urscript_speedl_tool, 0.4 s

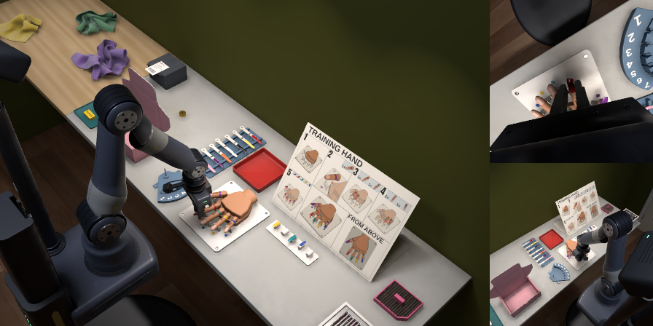R -156 1398 1141, 1 100 3, -49 -2 87, 17. Base. Camera 1444, -1 72 70, 100 1 0

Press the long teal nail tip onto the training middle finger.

speedl(in_tool([-0.013, -0.013, -0.039, 0.00, 0.00, -0.02]), a=5)
rq_move(204)
set_base([0.000, 0.000, 0.000])
